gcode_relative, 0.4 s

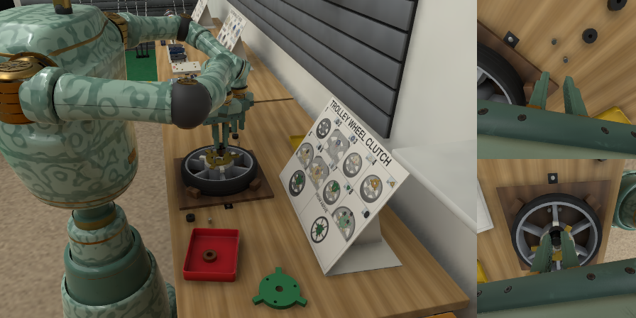R 391 58 153, -1 -1 -100, -91 -42 1, 15. L 423 319 74, 0 -1 -100, 71 71 -1, 23. Base. Camera 504 -908 679, -6 86 -51, 100 6 -1

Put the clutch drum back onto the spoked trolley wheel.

T1 G91 G1 X-12.4 Y55.4 Z-20.1 A0.3 B0.0 C0.0 S0.0
T2 G91 G1 X3.2 Y12.8 Z-35.5
